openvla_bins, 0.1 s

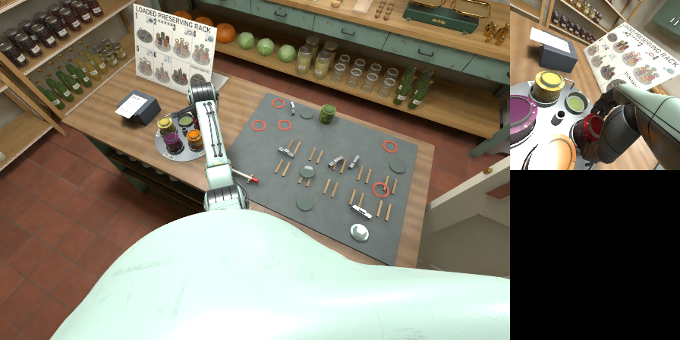R -221 -204 962, -1 49 87, -36 -81 46, 61, tips 19 16 149, 31 96 150, 8 96 150, -13 49 77. Head -17 60. Camera 796, 0 -50 -87

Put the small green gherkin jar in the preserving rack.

128 128 127 128 128 128 135 128 128 128 128 128 128 128 128 128 128 128 128 128 128
